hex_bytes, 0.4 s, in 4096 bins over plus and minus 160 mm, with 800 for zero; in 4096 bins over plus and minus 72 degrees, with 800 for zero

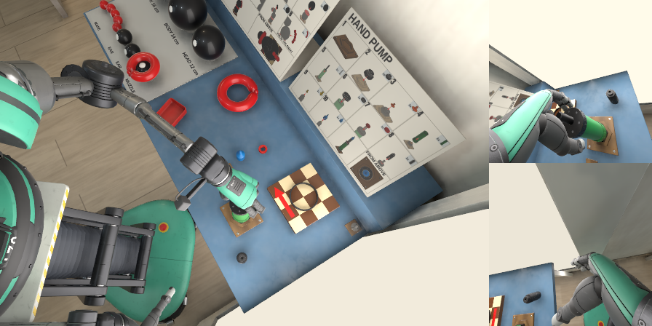R -164 818 -111, 57 65 50, 13 53 -84, 96, tips 15 -12 123, 21 106 124, 4 106 125, -13 107 122, -28 104 102. L -13 821 151, 0 100 0, -87 0 50, 65, tips 15 -7 124, 23 -87 125, 6 -87 125, -10 -40 66, -21 -39 59. Camera 1759, 0 95 31, 100 0 0

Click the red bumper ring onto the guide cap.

8008008008008008000008008008008008008008008008008008008008008008007FE8006DB80080080050B800800800800800800800800800800800800800800800
